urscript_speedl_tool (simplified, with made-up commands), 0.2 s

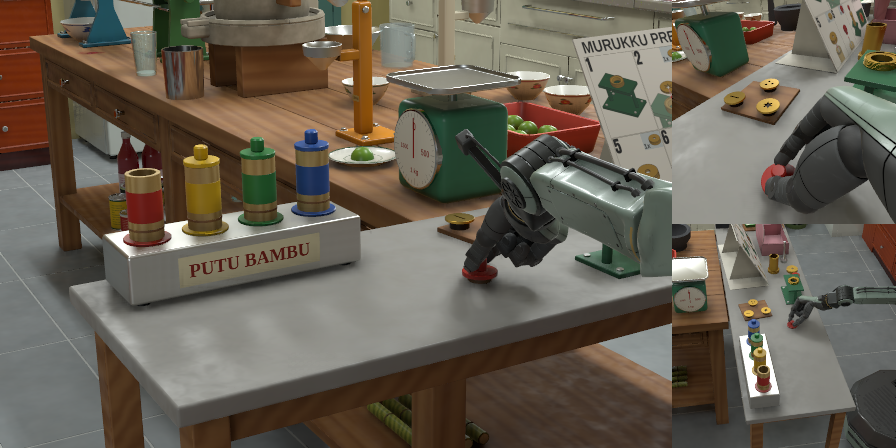R 183 486 1379, -47 77 44, 69 0 72, 5, tips 20 37 149, 22 70 151, 8 52 89, -13 48 80. Camera 520, -1 30 95, 100 2 0

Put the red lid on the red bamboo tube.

speedl(in_tool([0.024, 0.001, -0.028, 0.00, 0.00, 0.00]), a=5)
rq_move(255)
set_thumb([0.005, 0.060, -0.018])
set_index([0.010, -0.055, -0.018])
set_middle([0.000, 0.000, -0.021])
set_ring([0.000, 0.001, -0.021])
